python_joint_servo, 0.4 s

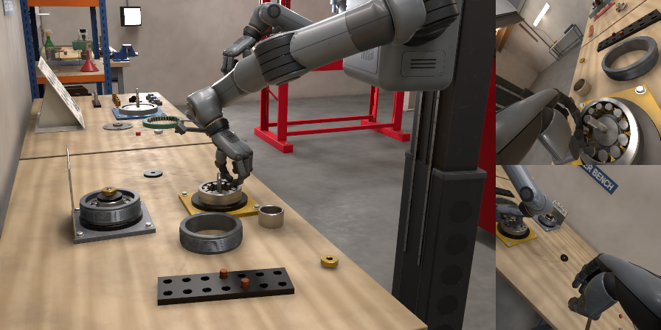R joints -35 48 45 134 79 -79 -15, 357 -468 267, 0 -1 -100, 95 33 0, 17, tips 17 30 124, 25 63 125, 6 63 125, -13 40 67. L joints 73 4 -90 67 99 -103 -152, 420 -54 56, -9 -2 -100, 65 -75 -4, 1, tips 17 -31 108, 25 -54 109, 6 -44 68, -13 -42 61. Torso joints 788. Camera 574 1158 492, -15 -94 -30, -99 15 0
right.servo_j([-0.604, 0.841, 0.789, 2.336, 1.378, -1.382, -0.263])
right.gripper.move(0.017)
right.move_thumb(0.017, 0.030, 0.124)
right.move_index(0.025, 0.063, 0.125)
right.move_middle(0.006, 0.063, 0.125)
right.move_ring(-0.013, 0.040, 0.067)
left.servo_j([1.273, 0.069, -1.563, 1.166, 1.726, -1.800, -2.653])
left.gripper.move(0.001)
left.move_thumb(0.017, -0.031, 0.108)
left.move_index(0.025, -0.054, 0.109)
left.move_middle(0.006, -0.044, 0.068)
left.move_ring(-0.013, -0.042, 0.061)
torso.move(0.788)

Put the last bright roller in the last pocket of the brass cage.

right.move_thumb(0.018, 0.030, 0.124)
left.servo_j([1.274, 0.072, -1.581, 1.196, 1.697, -1.777, -2.612])
left.gripper.move(0.000)
left.move_thumb(0.018, -0.034, 0.107)
left.move_index(0.025, -0.051, 0.107)
left.move_middle(0.006, -0.044, 0.069)
left.move_ring(-0.013, -0.042, 0.060)
